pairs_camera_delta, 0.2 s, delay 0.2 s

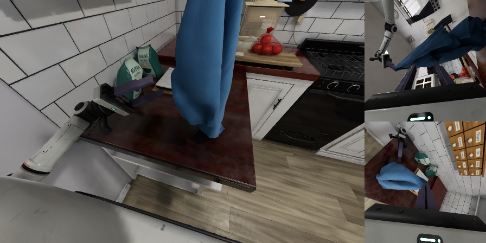R 87 -335 108, -38 2 92, -15 -99 -4, 3. L -85 -105 376, 94 -28 -19, 27 29 92, 61. Base. Head 14 49. Camera 1324, 0 -66 -75

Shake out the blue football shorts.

R: position x=+0 y=+0 z=-1 rotation rx=+0.1 ry=-0.1 rz=+0.1 grip=+1 | L: position x=+7 y=+2 z=-3 rotation rx=-9.5 ry=+9.6 rz=-5.5 | head pan=+0.1 tilt=-0.1
